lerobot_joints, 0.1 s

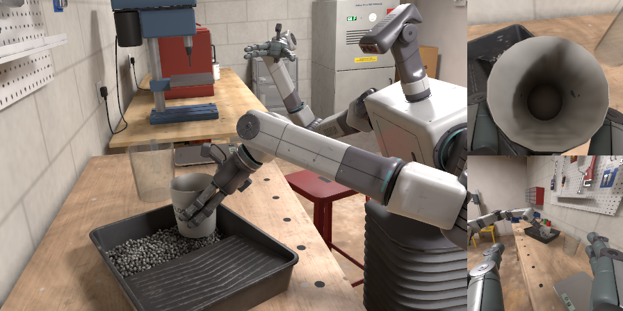R joints 50 51 32 110 -57 86 -120, 463 -340 320, 44 90 -7, 90 -43 13, 126, tips 0 -75 146, 12 74 147, -12 74 147. L joints 124 57 -88 101 -105 61 -56, 741 195 79, 70 -19 -69, -27 -96 0, 78, tips 0 50 145, 12 -46 146, -12 -45 146. Torso joints 88. Camera 732 981 477, -10 -93 -34, -99 12 -6
{"right_j1.pos": 50.1, "right_j2.pos": 51.3, "right_j3.pos": 32.5, "right_j4.pos": 110.3, "right_j5.pos": -57.3, "right_j6.pos": 86.0, "right_j7.pos": -119.7, "right_grip.pos": 100, "right_thumb_x.pos": 0.0, "right_thumb_y.pos": -74.9, "right_thumb_z.pos": 145.6, "right_index_x.pos": 11.5, "right_index_y.pos": 73.6, "right_index_z.pos": 146.7, "right_middle_x.pos": -11.5, "right_middle_y.pos": 73.6, "right_middle_z.pos": 146.7, "left_j1.pos": 124.4, "left_j2.pos": 56.7, "left_j3.pos": -88.2, "left_j4.pos": 101.3, "left_j5.pos": -104.8, "left_j6.pos": 61.0, "left_j7.pos": -55.6, "left_grip.pos": 62, "left_thumb_x.pos": 0.0, "left_thumb_y.pos": 49.7, "left_thumb_z.pos": 144.9, "left_index_x.pos": 11.5, "left_index_y.pos": -45.6, "left_index_z.pos": 146.4, "left_middle_x.pos": -11.5, "left_middle_y.pos": -45.4, "left_middle_z.pos": 146.5, "t1.pos": 87.6}

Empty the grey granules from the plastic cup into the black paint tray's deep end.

{"right_j1.pos": 50.1, "right_j2.pos": 51.3, "right_j3.pos": 32.4, "right_j4.pos": 110.3, "right_j5.pos": -57.3, "right_j6.pos": 86.0, "right_j7.pos": -119.7, "right_grip.pos": 100, "right_thumb_x.pos": 0.0, "right_thumb_y.pos": -74.9, "right_thumb_z.pos": 145.6, "right_index_x.pos": 11.5, "right_index_y.pos": 73.6, "right_index_z.pos": 146.8, "right_middle_x.pos": -11.5, "right_middle_y.pos": 73.6, "right_middle_z.pos": 146.8, "left_j1.pos": 123.1, "left_j2.pos": 54.2, "left_j3.pos": -87.9, "left_j4.pos": 95.6, "left_j5.pos": -103.9, "left_j6.pos": 59.8, "left_j7.pos": -59.0, "left_grip.pos": 50, "left_thumb_x.pos": 0.0, "left_thumb_y.pos": 33.4, "left_thumb_z.pos": 144.4, "left_index_x.pos": 11.5, "left_index_y.pos": -33.4, "left_index_z.pos": 145.6, "left_middle_x.pos": -11.5, "left_middle_y.pos": -32.6, "left_middle_z.pos": 145.6, "t1.pos": 87.5}
